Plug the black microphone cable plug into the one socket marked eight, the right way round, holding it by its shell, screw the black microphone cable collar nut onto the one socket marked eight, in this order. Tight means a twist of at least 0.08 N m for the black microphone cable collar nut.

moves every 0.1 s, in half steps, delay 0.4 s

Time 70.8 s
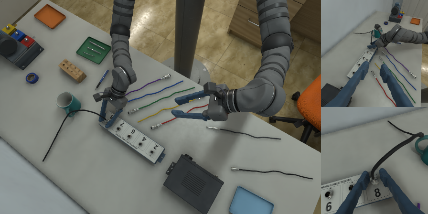C570 R425715310458571443419500559027e435698423 L504657307421560513526514596030e596656361

R499496506495412495500
R495496505497448497485
R494496501498488500500 L500500500
R495498497500532500500e506512510
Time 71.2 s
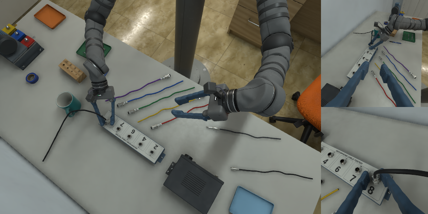C570 R429715309508572431401499488027e408686434 L504657307421560513526514596030e596656361

R493500496502570500500e526536514
R491502496500596500500e552558506
R489502495500614500500e588574483 L500500500
R488500497498626500493
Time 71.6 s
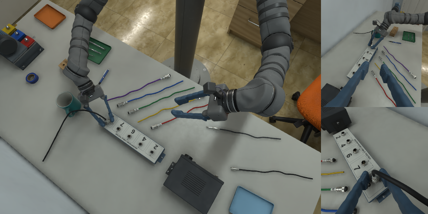C570 R429715310533571437411500454027e402679434 L504657307421560513526514596030e596656361

R486500499496634499504
R485500501496638499500
R485500503494642499500
R487500505496642499500e707486375
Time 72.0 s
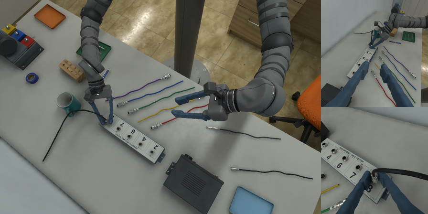C570 R428715310508572431401499487017e408687435 L504657307421560513526514596030e596656361

R490500508498634502500e684446370
R494498509498626502500e653408369
R500498510500608502500e615390383
R504498509500584502511
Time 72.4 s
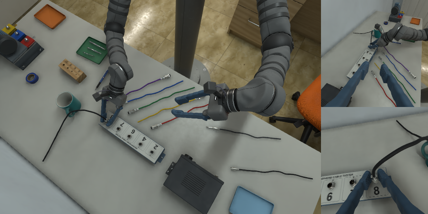C570 R426715310455572446423499563017e436697421 L504657307421560513526514596030e596656361

R509496504500546502500
R510496500498504502500
R509498496498462500500
R508498494498426498500
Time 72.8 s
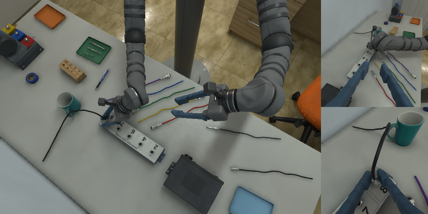C570 R424715311432571483476500597015e462686400 L504657307421560513526514596030e596656361

R502502492500400500500e394606613
R504500491500382500500e350590628
R510500492500368502500e314558632
R514500493500362500500e294520631
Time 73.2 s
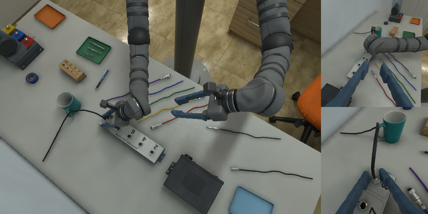C570 R425715312429571497496500600028e466681396 L504657307421560513526514596030e596656361

R517500496500358500500e286480621
R517500498502358500500
R516500502500360500500
R513500505500368498500e343400557
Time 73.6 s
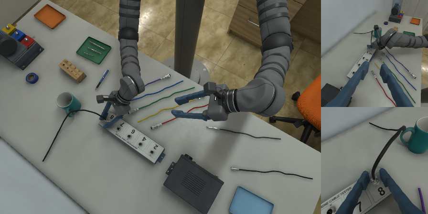C570 R425715310443571459442500581028e447696414 L504657307421560513526514596030e596656361

R508500508499378496500e385404529
R503498507497398495500
R497496505497420497500
R495496503496446499500
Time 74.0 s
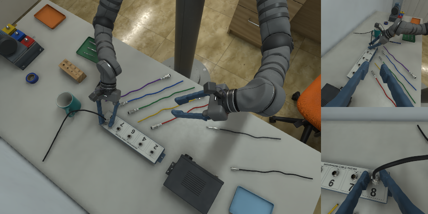C570 R427715309480571433404499528027e415691431 L504657307421560513526514596030e596656361

R494496499498470500500
hold
hold
hold
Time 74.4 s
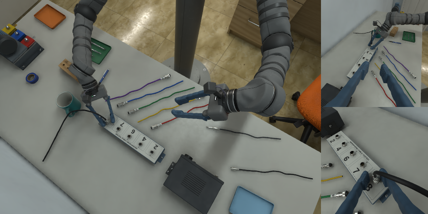C570 R430715310528571436409500460027e401679434 L504657307421560513526514596030e596656361

hold
R498500500500516500485
R498500498500534500500
R498502498500562500500e530550523
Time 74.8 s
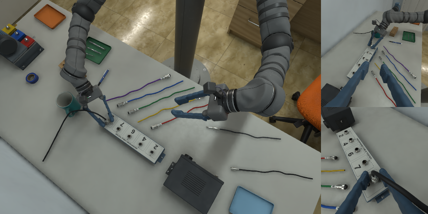C570 R429715310537571440415500448028e400677433 L504657307421560513526514596030e596656361

R495502497500588500500e560576516
R490502498500610500500e593592497
R488500499498626500500e626592469
R487500501496634499493
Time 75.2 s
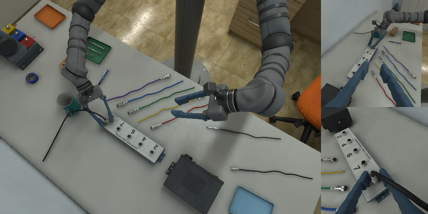C570 R429715310533571437411500454028e400677434 L504657307421560513526514596030e596656361

R485500503496640499504
R487500505497640497500
R488500508496642499500
R490500508498636500500e691458371
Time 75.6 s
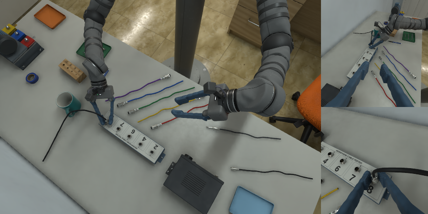C570 R428715310496572430400499504017e412689434 L504657307421560513526514596030e596656361

R494500509498628502500e661418369
R498498510500614502500e625392375
R502498509500594502500e588386393
R509498506500562502512
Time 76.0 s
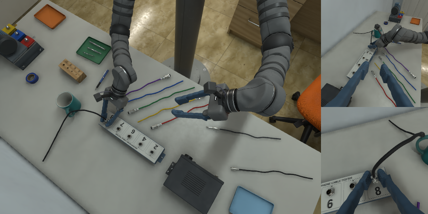C570 R426715310449571452431500572017e443698418 L504657307421560513526514596030e596656361

R510498502500520502500
R504500499500480500500
R501500496500440500500
R499502494500410500500e414608606
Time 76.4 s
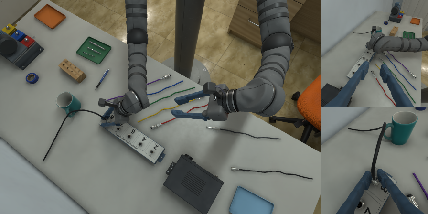C570 R424715312430571494491500600015e465683398 L504657307421560513526514596030e596656361

R504500491500388500500e371604624
R508500492500372500500e332578632
R514500493500364500500e304542632
R515500495500358500500
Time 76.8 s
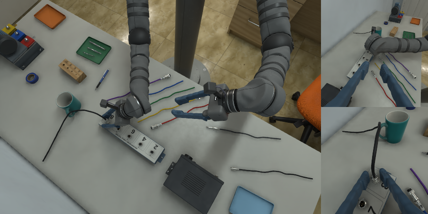C570 R425715312430571493490500600027e466683398 L504657307421560513526514596030e596656361

R519500496500358500500
R518500500500358500500
R518500502500364498500e327406567
R513500507500370498500e362400536
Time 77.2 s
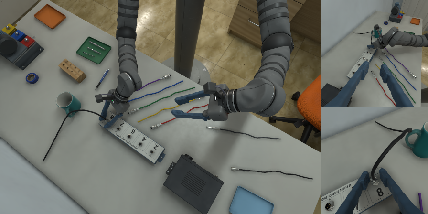C570 R425715310448571453433500574027e443698418 L504657307421560513526514596030e596656361

R505498507497386495500
R498496508497410497500
R495496503497444497485
R492496500497484497500 L500500500
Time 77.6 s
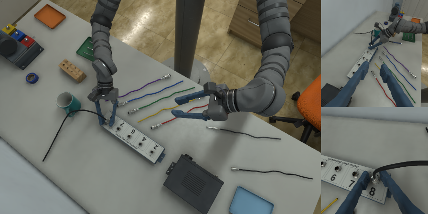C570 R428715309494572431400499507027e413690433 L504657307421560513526514596030e596656361

R493498496498526498500e508516512
R493500496500566500500e525540516
R493500496500594500500e552560508
R489500495500614500500e584574484
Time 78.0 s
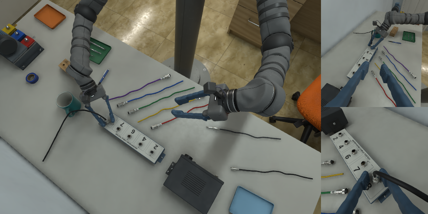C570 R429715310531571437410500456027e401679434 L504657307421560513526514596030e596656361

R488500497498626500500
R486500499496634499493
R485498501496638499504
R485498503494640499500
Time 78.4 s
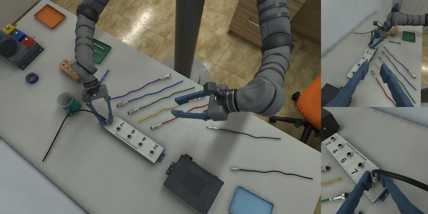C570 R428715310520572433404500471017e404683435 L504657307421560513526514596030e596656361

R487498505496642499500
R488498508496636501500e690452371
R492498508498628502500e657412368
R498498510499610504500e615392381
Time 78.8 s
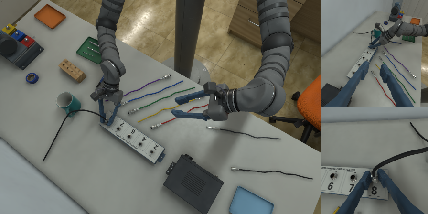C570 R427715310473572436407499537017e426695426 L504657307421560513526514596030e596656361

R502498509499588504500
R509496506500550502512
R510496500498510500500
R503498497498466500500 L500500500
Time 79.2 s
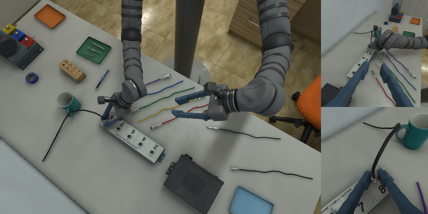C570 R425715311437572471458500591017e457691406 L504657307421560513526514596030e596656361

R499500494498430500500
R502502492498402500500e396608612
R504500491500382500500e354592627
R510500492500370502500e318562633
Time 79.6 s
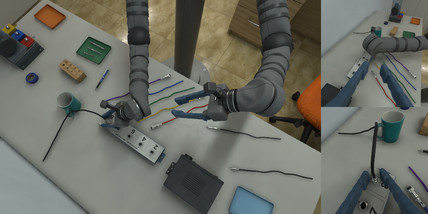C570 R425715312429571502502499600028e467678394 L504657307421560513526514596030e596656361

R514500493500362502500e296522630
R517500496500358500500e285482623
R519500498502358500500e293444608
R518500500500360498500e310414586
